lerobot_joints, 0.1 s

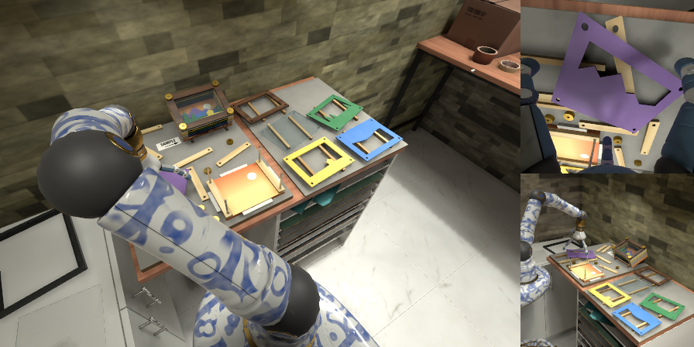R joints -41 39 -46 96 30 64 19, 519 69 58, -9 -1 -100, 83 -56 -7, 142, tips 0 -99 135, 86 49 135, -86 50 135. Torso joints 543. Base. Camera 0 103 663, 50 -40 -77, -63 -78 0
{"j1.pos": -40.8, "j2.pos": 39.4, "j3.pos": -46.1, "j4.pos": 95.6, "j5.pos": 30.3, "j6.pos": 64.0, "j7.pos": 18.8, "grip.pos": 100, "thumb_x.pos": 0.0, "thumb_y.pos": -99.4, "thumb_z.pos": 135.3, "index_x.pos": 86.0, "index_y.pos": 49.0, "index_z.pos": 135.1, "middle_x.pos": -86.3, "middle_y.pos": 49.7, "middle_z.pos": 135.3, "t1.pos": 543.4, "forward.pos": 0.0, "left.pos": 0.0, "turn_left.pos": 0.0}

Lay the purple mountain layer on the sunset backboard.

{"j1.pos": -40.3, "j2.pos": 39.9, "j3.pos": -45.6, "j4.pos": 96.0, "j5.pos": 30.7, "j6.pos": 63.0, "j7.pos": 18.3, "grip.pos": 100, "thumb_x.pos": 0.0, "thumb_y.pos": -99.9, "thumb_z.pos": 135.2, "index_x.pos": 85.9, "index_y.pos": 49.2, "index_z.pos": 134.8, "middle_x.pos": -85.9, "middle_y.pos": 49.3, "middle_z.pos": 134.6, "t1.pos": 543.4, "forward.pos": 0.0, "left.pos": 0.0, "turn_left.pos": 0.0}
